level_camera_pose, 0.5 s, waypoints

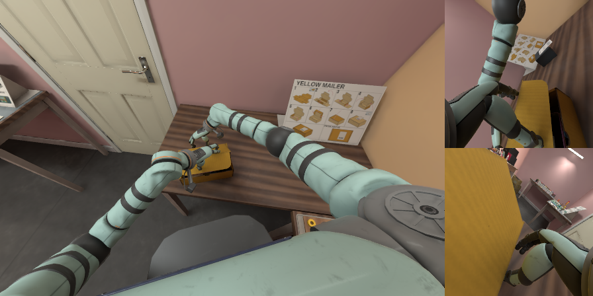R -102 594 430, 1 99 -14, -100 0 -6, 45, tips 13 11 104, 18 68 105, 4 68 105. L -46 492 295, 12 95 29, -69 29 -66, 81, tips 14 8 103, 18 -89 104, 4 -89 105. Base. Head -14 52. Camera 1454, 1 82 58, 100 -1 0
R475648357501599486400500494045t500500500i500500500m500500500 L488623324512595529431529434081t500500500i500500500m500500500 B500500500 E500500

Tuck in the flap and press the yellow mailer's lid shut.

R473648357501599486401500489045m500499500 L489625326511595530434529431081t500497501i500499500
